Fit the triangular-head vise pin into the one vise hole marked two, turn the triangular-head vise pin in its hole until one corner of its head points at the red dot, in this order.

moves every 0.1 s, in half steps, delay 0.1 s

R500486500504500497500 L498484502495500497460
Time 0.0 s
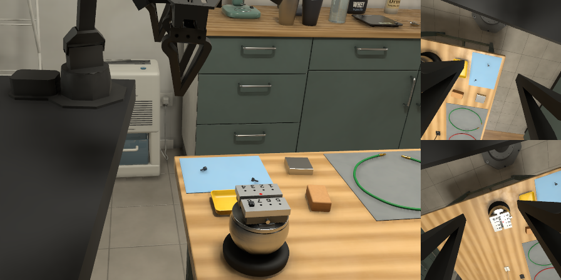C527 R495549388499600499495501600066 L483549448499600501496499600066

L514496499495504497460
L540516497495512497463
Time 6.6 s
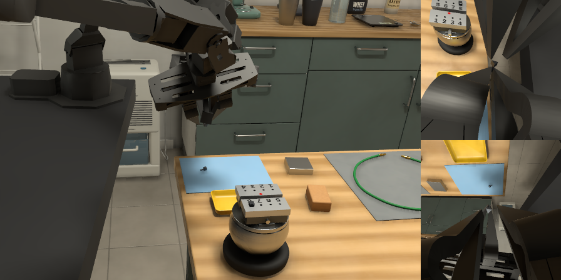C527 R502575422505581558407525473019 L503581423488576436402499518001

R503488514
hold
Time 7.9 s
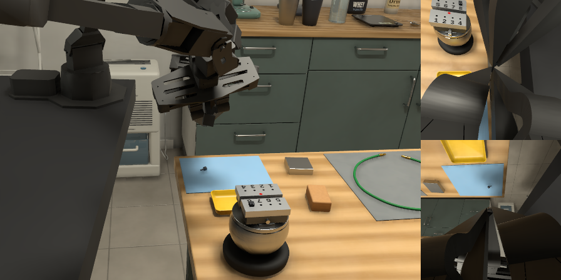C527 R502577422503582558407523473006 L503581423488576436402499518001

hold
hold
L499470496495500497511
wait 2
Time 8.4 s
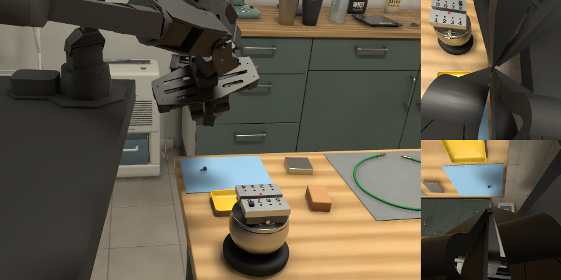C527 R502577422503582558406523473006 L503581423488576436402499518012

hold
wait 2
R512476486492496499500 L504452511
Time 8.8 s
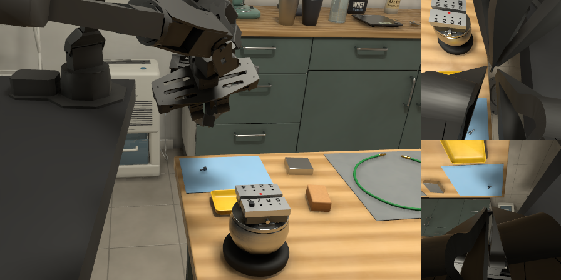C527 R502577422503582558406523473006 L503581423488576436402499518012

R526468465480492500500 L505430526
R556464439465488498500 L510396545
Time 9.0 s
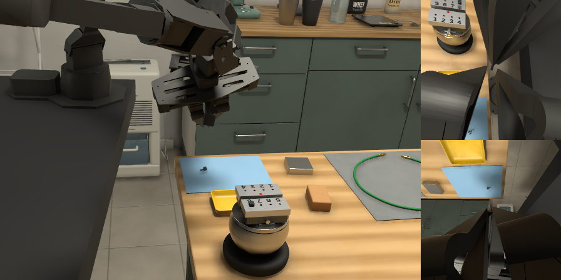C527 R503576421501584554407521469006 L503580424486576437402498519012

R581470420453488497500 L517368558
R595486409445492498500 L516368556
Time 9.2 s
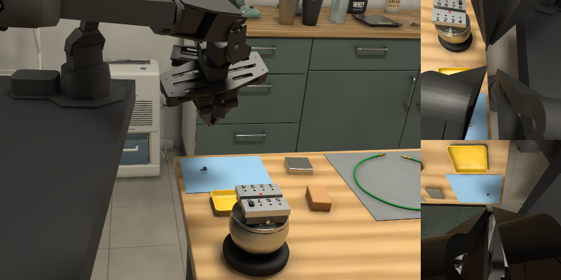C527 R508575415499590543408517463006 L503574429486576437402497518012

R597500407440496497500 L512384545
R594520412437500499500 L505412526
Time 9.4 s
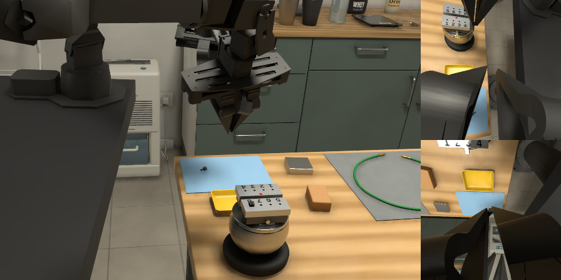C527 R515575407499596527409510459006 L505567433487576437402497518012

R587534421439504499500 L500434512
R566540441455506500500
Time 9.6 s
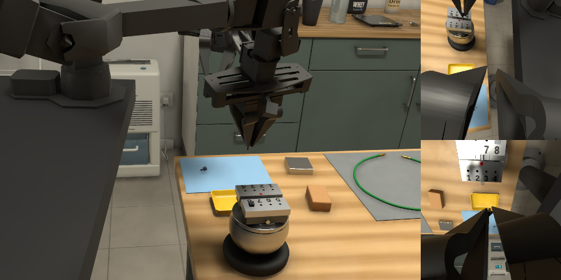C527 R522579400498600508409502458006 L505565434486576437402497518012

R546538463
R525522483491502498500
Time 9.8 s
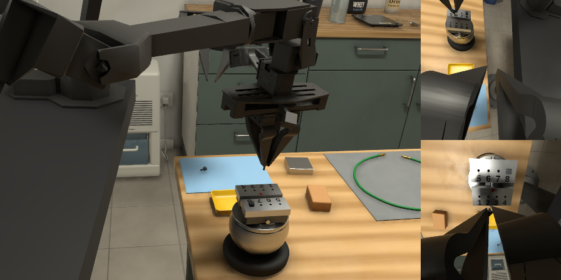C527 R527584396497600498408497460006 L505565434486576437402497518012

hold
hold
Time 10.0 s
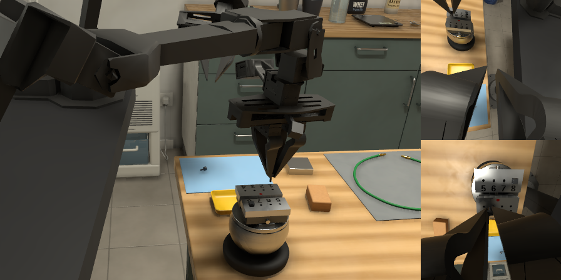C527 R528585395497600497408496460006 L505565434486576437402497518012

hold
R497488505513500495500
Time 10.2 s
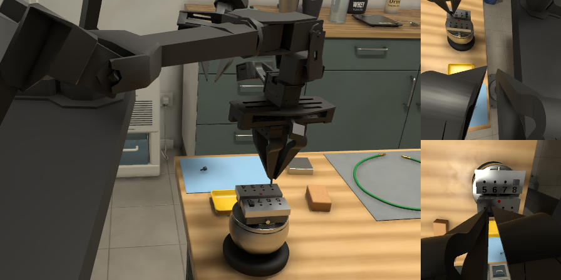C527 R528586395497600496408496460006 L505565434486576437402497518012

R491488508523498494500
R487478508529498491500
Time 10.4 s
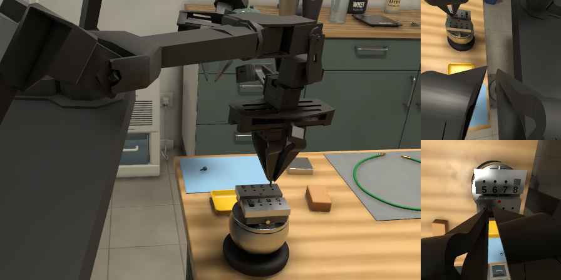C527 R527589396496600499408496460006 L505565434486576437402497518012

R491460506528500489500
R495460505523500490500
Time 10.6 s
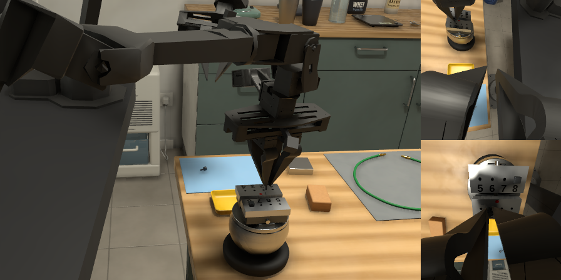C527 R526588396498600506409501459006 L505565434486576437402497518012

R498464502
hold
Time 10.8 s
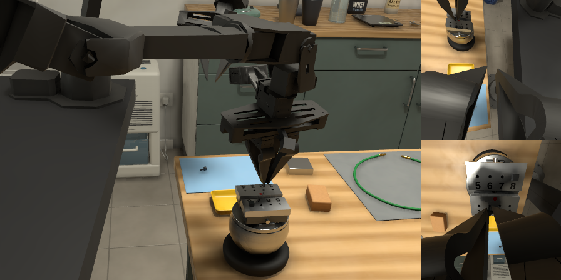C527 R525588396499600509409503459006 L505565434486576437402497518012

hold
hold
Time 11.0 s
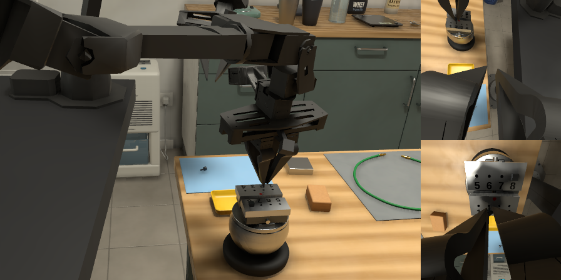C527 R525588396499600510409503459006 L505565434486576437402497518012

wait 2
R506482501504500497500
R506496501502502500500
R506500501500502500500
hold
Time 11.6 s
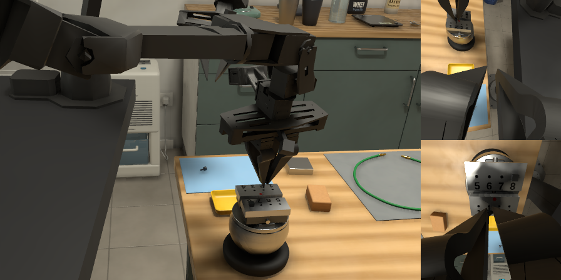C527 R525589396498600509409502460006 L505565434486576437402497518012

R507494503
hold
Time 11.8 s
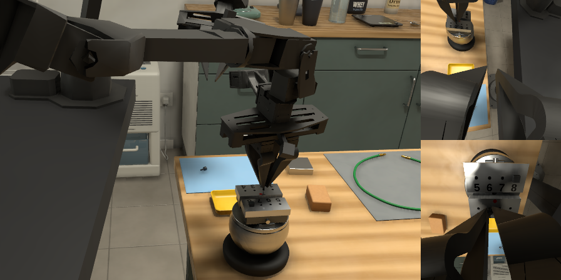C527 R525590396498600509408502460006 L505565434486576437402497518012

hold
R505494503502500500500
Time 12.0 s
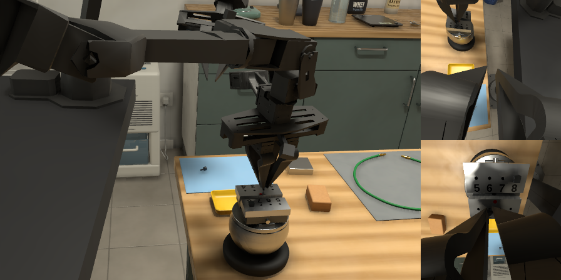C527 R525590396498600509408501460006 L505565434486576437402497518012

R505498503
R503504504500500500500
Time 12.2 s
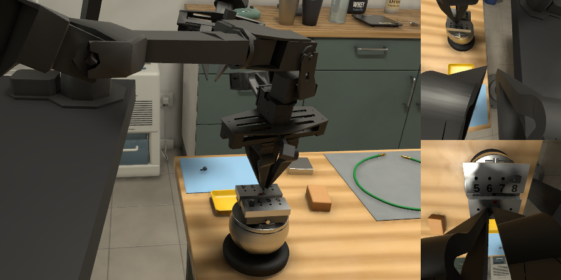C527 R525591396497600508408501460006 L505565434486576437402497518012

R503506504500500500500
R503504506500500500500
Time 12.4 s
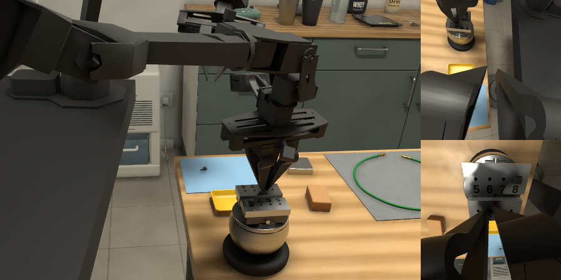C527 R525591396497600508408500460006 L505565434486576437402497518012

hold
hold
R503496506500476500500
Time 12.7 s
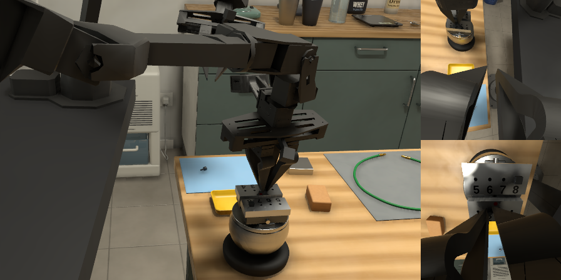C527 R525591396497600508408500460005 L505565434486576437402498518012

R503494506500450498500
R505494507500422498500
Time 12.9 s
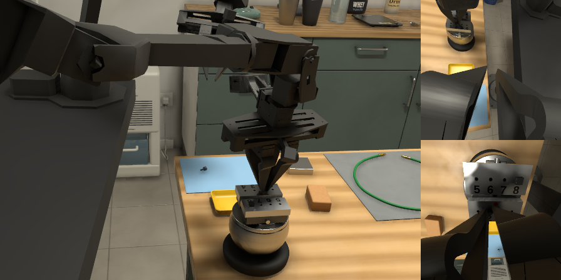C527 R525591396496600507414500450005 L505565434486576437402498518012

R505494507498410498500
R505494507498410498500
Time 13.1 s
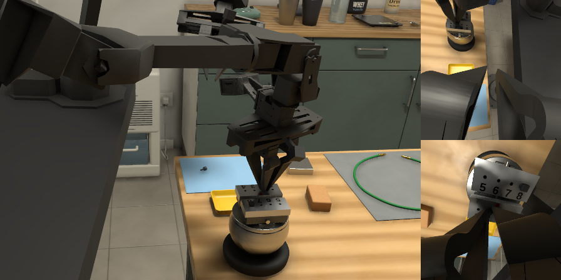C527 R525592396494600505429499429005 L505565434486576437402498518012

R505494507500420498500
R506494509500446498500
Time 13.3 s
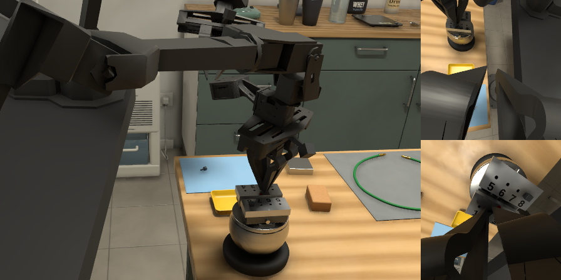C527 R525592396492600502449498414005 L505565434486576437402498518012

hold
hold
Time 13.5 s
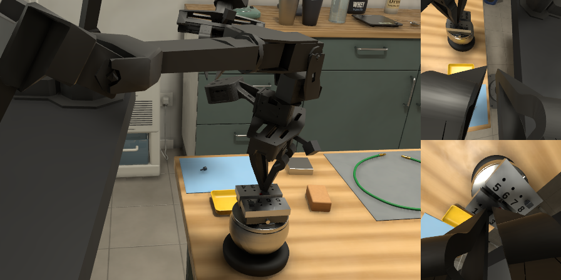C527 R525592396492600500459497409005 L505565434486576437402498518012

R506494509503496495510
R506494509503498495509
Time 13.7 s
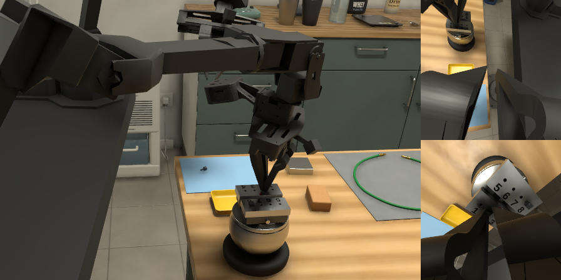C527 R525591396492600500459496409014 L505565434486576437402498518012

L498456500
hold
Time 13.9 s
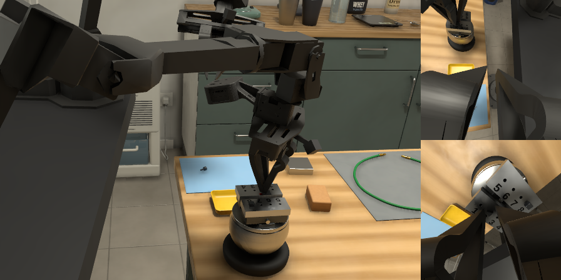C527 R525591396492600500459496409014 L505565434487576437402498518012

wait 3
R503464508
R503432508
R499402506
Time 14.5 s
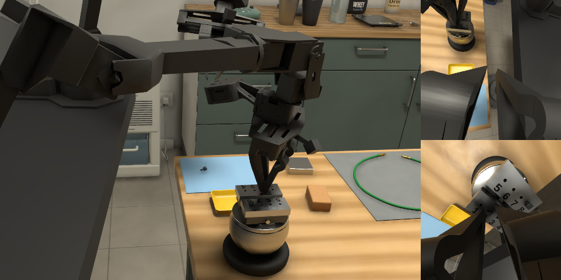C527 R526591396492600500459497409014 L505565434487576437402498518012

R497388505504500497500
R495388505
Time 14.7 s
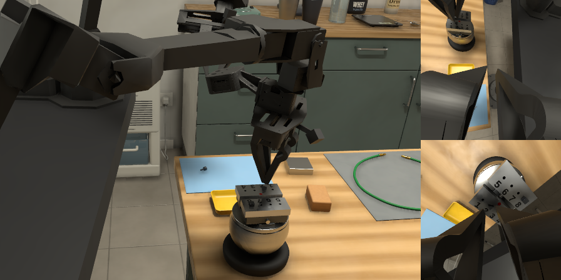C527 R526584396492600500460496409014 L505565434487576437402498518012

R493394505
R495422505
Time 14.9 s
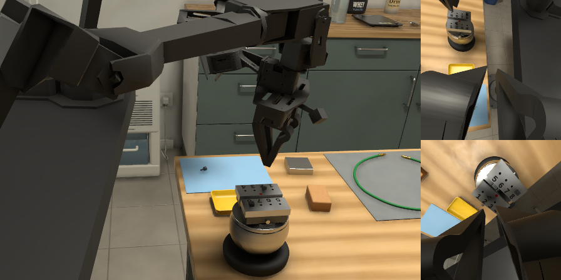C527 R525576396492600500459497409014 L505564434487576437402498518012

hold
R497476507504500497500
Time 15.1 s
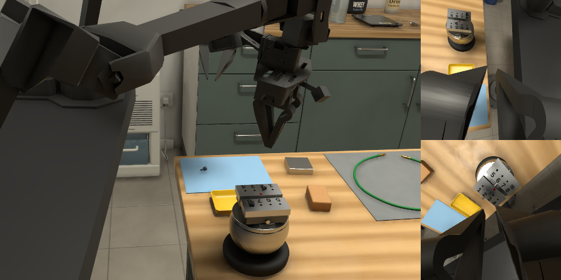C527 R525571396492600500459497409014 L505564434487576436402498518012

hold
hold
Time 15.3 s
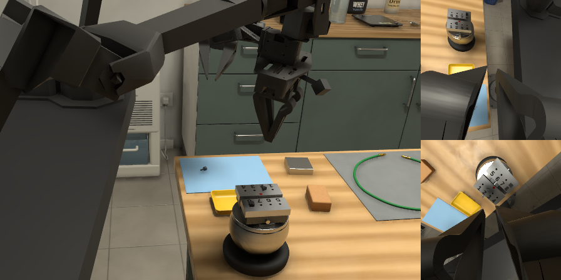C527 R525571396492600500459497409014 L505564434487576436402498518012

hold
hold
